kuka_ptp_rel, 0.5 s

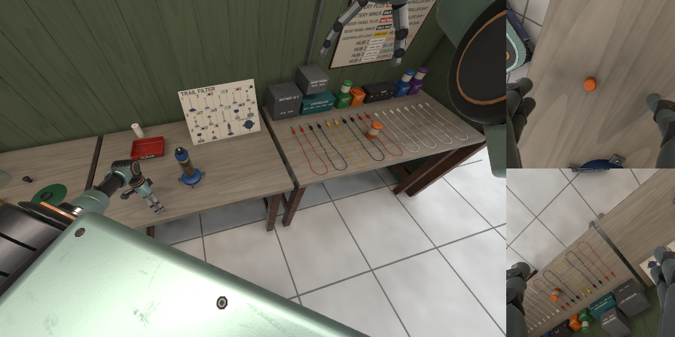R joints 111 -20 5 8 -115 -68, 623 -20 670, 0 0 -100, 0 100 0, 126, tips 0 -75 146, 12 74 147, -12 74 147. L joints 0 45 54 52 -67 -146, 335 607 50, -2 -3 -100, 48 88 -3, 121, tips 0 69 146, 12 -69 147, -12 -68 147. Torso joints 894. Base. Camera 123 30 865, 54 21 -81, 37 -93 0

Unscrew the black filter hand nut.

R: PTP_REL {A1 -1.13, A2 0.04, A3 1.98, A4 -0.32, A5 -0.95, A6 0.07}
L: PTP_REL {A1 -1.19, A2 7.07, A3 16.43, A4 2.87, A5 -10.48, A6 11.04}
L: GRIP(86.8)
L: SET_thumb({thumb_x 0.0, thumb_y -7.4, thumb_z 0.2})
L: SET_index({index_x 0.0, index_y 15.3, index_z 0.5})
L: SET_middle({middle_x 0.0, middle_y 15.3, middle_z 0.5})
